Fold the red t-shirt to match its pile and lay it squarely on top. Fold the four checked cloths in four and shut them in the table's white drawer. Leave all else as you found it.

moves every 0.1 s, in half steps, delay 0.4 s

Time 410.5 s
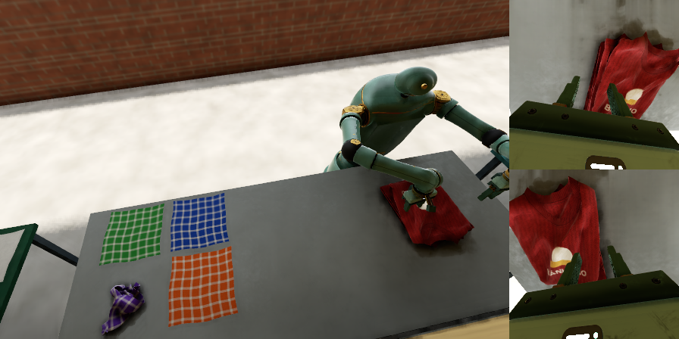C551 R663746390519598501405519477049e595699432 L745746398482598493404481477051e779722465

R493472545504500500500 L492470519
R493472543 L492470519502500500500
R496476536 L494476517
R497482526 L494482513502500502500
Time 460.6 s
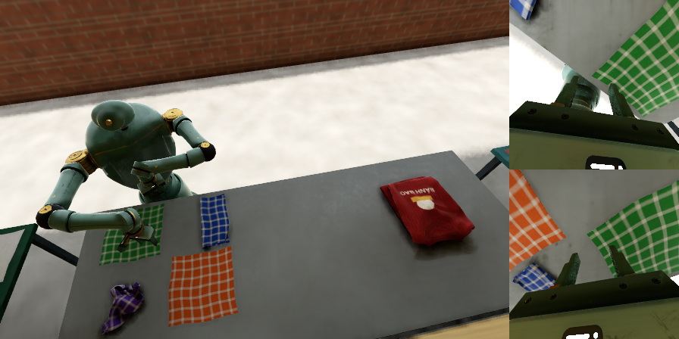C551 R370762357501600500401501513055e298705361 L367762417500600500421500439055e432716449

hold
hold
hold
R486504500500496500500 L484504500500508500500
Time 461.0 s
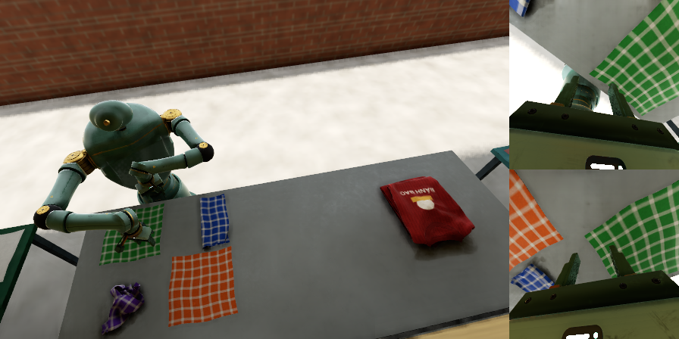C551 R370762357501600500401501513055e297705360 L367762417500600500421500439055e431716449

R470512499500492500500 L464512498500516500500
R450520496500486500500 L440520495500524500500
R438526495500482500500 L426526494500530500500e442532461
R432528494500482500500 L418530493500534500500e432538460
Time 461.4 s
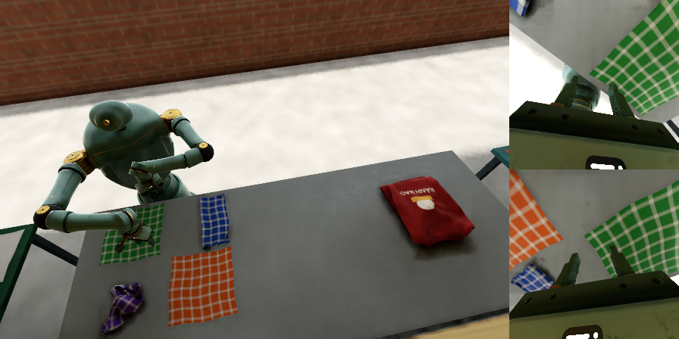C551 R369762357501600500401501513055e297705360 L367762417500600500421500439055e431716448

R432528496500482502500 L418530493498536500500e429538466
R432526496500480502500 L418528493498536500500e427536469
R434526496500482502500 L422528493498534502500e428536476
R446522496500486500500 L434524494500528502500e442532483
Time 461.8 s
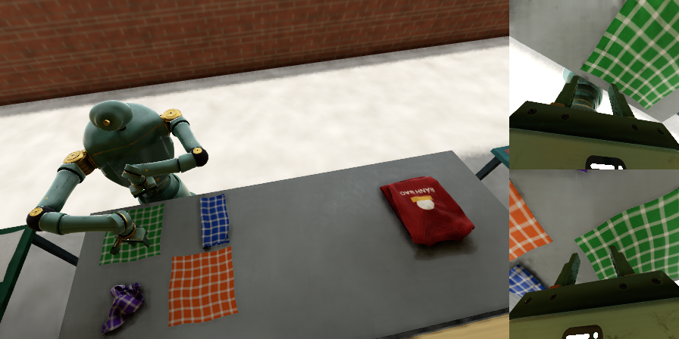C551 R359767356501600500400501503055e285707359 L354767416500600501411500455055e419722441

R462516498500488500500 L452516496500520500500e457522489
R480508500 L476508499498512500500
hold
R500498500
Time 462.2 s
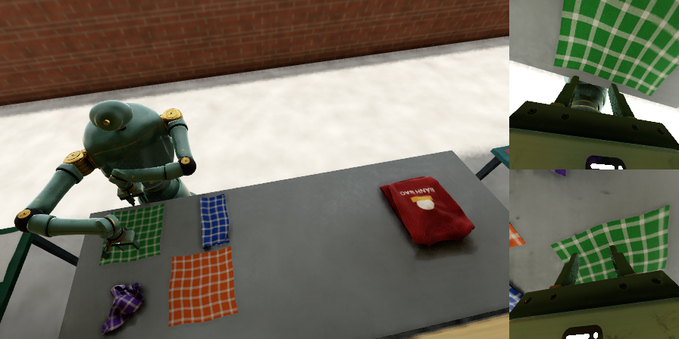C551 R345773355500600499401500490055e273710360 L337773414500600500402500479055e405729436

L500498500
L498500500
R500508500 L498508498
R500518498 L496518498
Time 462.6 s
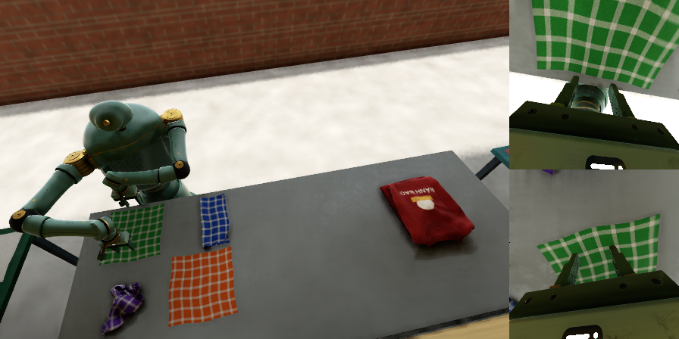C551 R342775354500600499401500486055e270710360 L333775414500600500401500486055e402731435

R499530494502500500500 L495528493
R497538492 L491536491
R499542490 L491542491
R499540492 L491542491e487540509
